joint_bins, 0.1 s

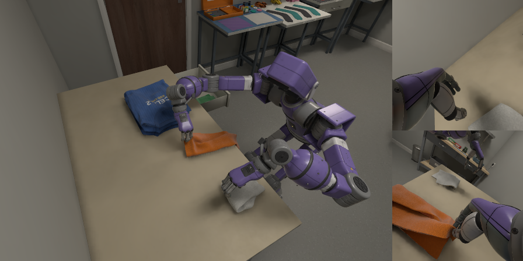R joints 125 34 -64 67 106 -87 -48, 628 -135 885, 0 0 -100, 14 99 0, 1, tips 16 41 123, 20 56 125, 4 57 125, -12 51 122. L joints 131 56 -67 104 70 -78 37, 617 216 948, 14 -2 -99, -98 17 -14, 43, tips 15 -18 124, 21 -76 126, 4 -76 126, -13 -76 122. Torso joints 220. Base. Camera 952 510 1697, -34 -59 -73, -88 48 2

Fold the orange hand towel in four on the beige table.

129 129 129 132 127 128 131 0 129 129 128 128 128 128 128 128 128 128 128 128 128 128 128 128 128 128 128 114 128 128 128 128 128 128 128 128 128 128 128 128 128 128 128 128
